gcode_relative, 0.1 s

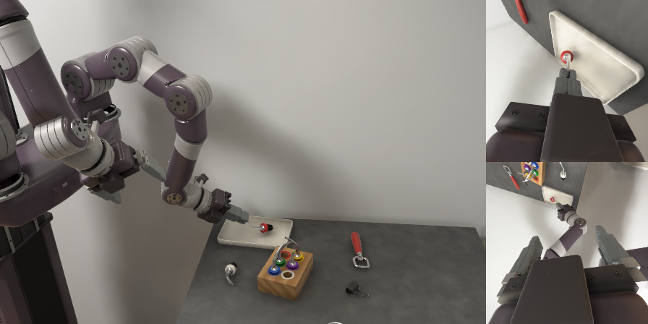R 332 -108 375, 15 65 -75, -86 -28 -42, 94. L 427 253 75, 68 44 -59, -70 14 -70, 4. Camera 795 -861 853, -27 85 -46, 96 28 -5

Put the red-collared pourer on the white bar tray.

T2 G91 G1 X0.2 Y-0.6 Z-2.7 A0.0 B0.0 C0.0 S0.0
